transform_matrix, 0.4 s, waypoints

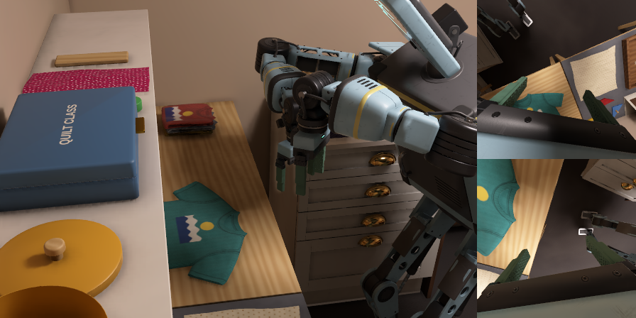R 416 -145 156, 1 1 -100, -96 -27 -1, 110. L 510 58 301, 4 10 -99, 79 60 9, 110. Base. Camera 1121 940 990, -38 -77 -52, -90 44 -1
right matrix: 0.274 -0.962 0.006 0.416 -0.962 -0.274 0.006 -0.145 -0.004 -0.008 -1.000 0.156; gripper: 0.110
left matrix: -0.608 0.793 0.038 0.510 0.792 0.602 0.098 0.058 0.055 0.089 -0.995 0.301; gripper: 0.110
base: 0.000 0.000 0.000

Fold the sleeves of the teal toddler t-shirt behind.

right matrix: 0.274 -0.962 0.006 0.416 -0.962 -0.274 0.005 -0.145 -0.003 -0.008 -1.000 0.156
left matrix: -0.106 0.994 0.024 0.466 0.993 0.105 0.060 0.061 0.057 0.030 -0.998 0.204
